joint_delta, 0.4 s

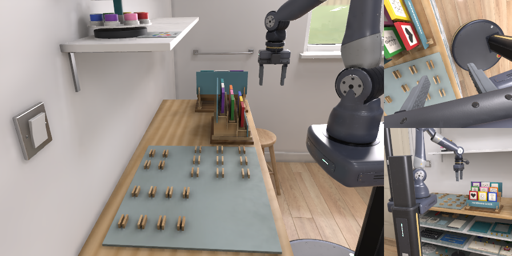R joints 57 14 107 1 59 -140, 242 -273 284, 1 1 -100, -99 13 0, 70. Torso joints 591. Base. Camera 595 812 581, -3 -91 -40, -100 5 -2

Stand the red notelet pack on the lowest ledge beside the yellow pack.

done
